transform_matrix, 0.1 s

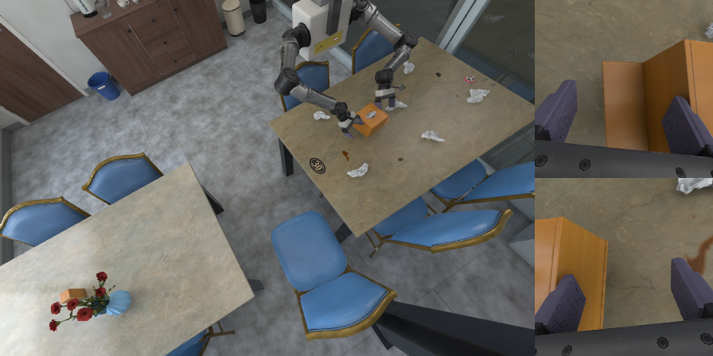R 618 -184 138, 60 36 -71, 29 -93 -22, 91. L 593 59 139, 66 -24 -71, -10 -97 22, 91. Base. Camera 1118 -913 1248, -42 12 -90, 51 85 -13
right matrix: 0.742 0.291 0.604 0.618 0.071 -0.930 0.361 -0.184 0.667 -0.224 -0.711 0.138; gripper: 0.091
left matrix: 0.741 -0.104 0.664 0.593 0.074 -0.969 -0.235 0.059 0.668 0.223 -0.710 0.139; gripper: 0.091
base: 0.000 0.000 0.000

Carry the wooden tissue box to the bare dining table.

right matrix: 0.741 0.301 0.601 0.617 0.072 -0.924 0.374 -0.179 0.668 -0.234 -0.706 0.140; gripper: 0.094
left matrix: 0.739 -0.114 0.663 0.593 0.075 -0.965 -0.250 0.053 0.669 0.235 -0.705 0.141; gripper: 0.094
base: 0.000 -0.027 0.000
